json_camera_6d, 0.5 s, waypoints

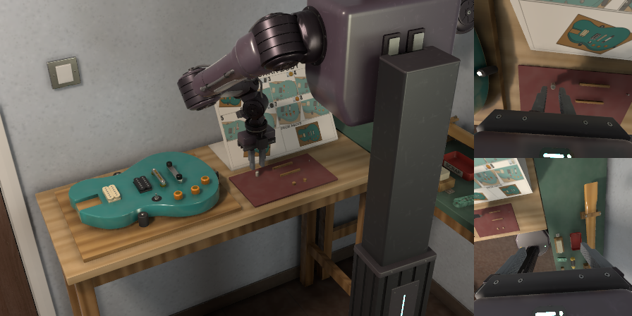R 510 -350 1748, 3 85 52, 93 -22 30, 110. L 64 19 1854, 4 85 52, 89 -27 37, 23. Base. Camera 1045, -3 -85 -52
{"right": {"position": [0.510, -0.350, 1.748], "rotation": [-0.375, -0.474, 0.797, 0.927, -0.223, 0.303], "gripper": 0.110}, "left": {"position": [0.064, 0.019, 1.854], "rotation": [-0.454, -0.453, 0.767, 0.890, -0.267, 0.369], "gripper": 0.023}, "base": [0.000, 0.000, 0.000]}

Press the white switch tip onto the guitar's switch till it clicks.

{"right": {"position": [0.511, -0.350, 1.749], "rotation": [-0.375, -0.473, 0.797, 0.927, -0.224, 0.303], "gripper": 0.110}, "left": {"position": [0.065, 0.040, 1.867], "rotation": [-0.455, -0.458, 0.764, 0.890, -0.263, 0.373], "gripper": 0.023}, "base": [0.000, 0.000, 0.000]}
